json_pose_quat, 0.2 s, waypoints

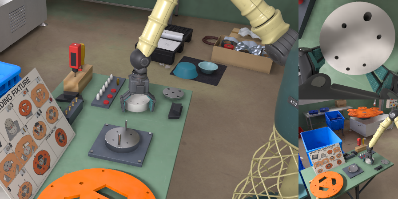R 624 -439 9, 4 10 -99, -95 32 0, 111. Base. Camera 1308 813 911, -44 -74 -51, -88 46 9
{"arm": {"position": [0.624, -0.439, 0.009], "rotation": [0.045, -0.580, 0.813, 0.031], "gripper": 0.111}, "base": [0.000, 0.000, 0.000]}

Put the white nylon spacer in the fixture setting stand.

{"arm": {"position": [0.624, -0.439, 0.027], "rotation": [0.041, -0.602, 0.797, 0.027], "gripper": 0.072}, "base": [0.000, 0.000, 0.001]}
